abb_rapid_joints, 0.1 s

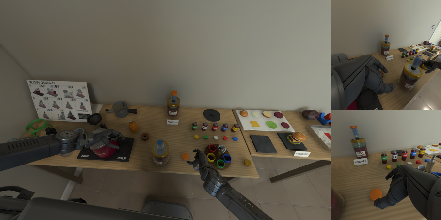R joints -7 37 -46 109 -28 -39 120, 396 -106 68, 32 60 -73, 88 -48 0, 42, tips 13 2 105, 13 76 105, 5 37 62, -8 34 56, -18 33 50. L joints -2 87 -40 114 160 -18 -45, 366 259 212, -14 -73 -67, -98 19 1, 20, tips 12 -17 104, 13 -62 106, 5 -37 62, -8 -34 55, -18 -33 50. Torso joints 881. Camera 129 11 748, 66 8 -75, 12 -99 0
T_ROB_R: MoveAbsJ [-6.7,36.8,-45.9,108.9,-28.0,-39.3,120.5], vmax, fine, tool0;
T_ROB_R: g_MoveTo 41.6;
T_ROB_R: Set_thumb [12.7,2.3,104.8];
T_ROB_R: Set_index [12.8,76.1,105.0];
T_ROB_R: Set_middle [4.8,36.8,62.0];
T_ROB_R: Set_ring [-8.5,33.6,56.0];
T_ROB_R: Set_little [-17.9,32.8,49.9];
T_ROB_L: MoveAbsJ [-1.9,86.8,-40.3,114.4,159.7,-18.4,-44.7], vmax, fine, tool0;
T_ROB_L: g_MoveTo 20.4;
T_ROB_L: Set_thumb [12.4,-16.5,104.3];
T_ROB_L: Set_index [12.8,-62.2,105.5];
T_ROB_L: Set_middle [5.3,-36.7,62.0];
T_ROB_L: Set_ring [-8.1,-33.5,55.1];
T_ROB_L: Set_little [-17.9,-32.6,49.9];
Set_torso [880.5];

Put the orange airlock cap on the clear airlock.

T_ROB_R: MoveAbsJ [-8.6,30.5,-44.4,104.6,-34.7,-43.1,124.5], vmax, fine, tool0;
T_ROB_R: g_MoveTo 41.3;
T_ROB_R: Set_thumb [12.4,2.1,104.0];
T_ROB_R: Set_index [12.7,76.3,105.0];
T_ROB_R: Set_middle [4.8,36.8,61.9];
T_ROB_R: Set_ring [-8.6,33.9,55.6];
T_ROB_R: Set_little [-17.6,32.4,50.1];
T_ROB_L: MoveAbsJ [-2.7,86.8,-40.0,114.2,161.6,-18.7,-46.7], vmax, fine, tool0;
T_ROB_L: Set_thumb [12.5,-16.7,104.4];
T_ROB_L: Set_index [12.8,-61.9,105.5];
T_ROB_L: Set_middle [5.3,-36.9,61.8];
T_ROB_L: Set_ring [-8.1,-33.5,55.2];
T_ROB_L: Set_little [-17.8,-32.5,49.7];
